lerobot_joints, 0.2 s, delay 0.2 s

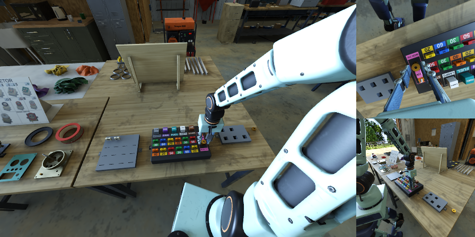R joints 6 13 30 135 -11 34 14, 336 123 93, 1 0 -100, -33 94 0, 35. Torso joints 374. Base. Camera -7 159 656, 61 20 -77, 31 -95 0
{"j1.pos": 5.6, "j2.pos": 13.1, "j3.pos": 29.6, "j4.pos": 134.7, "j5.pos": -11.5, "j6.pos": 34.0, "j7.pos": 13.6, "grip.pos": 25, "t1.pos": 374.5, "forward.pos": 0.0, "left.pos": 0.0, "turn_left.pos": 0.0}

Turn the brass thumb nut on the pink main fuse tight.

{"j1.pos": 15.0, "j2.pos": 14.4, "j3.pos": 40.0, "j4.pos": 135.0, "j5.pos": -16.5, "j6.pos": 34.4, "j7.pos": -36.7, "grip.pos": 25, "t1.pos": 374.5, "forward.pos": 0.0, "left.pos": 0.0, "turn_left.pos": 0.0}
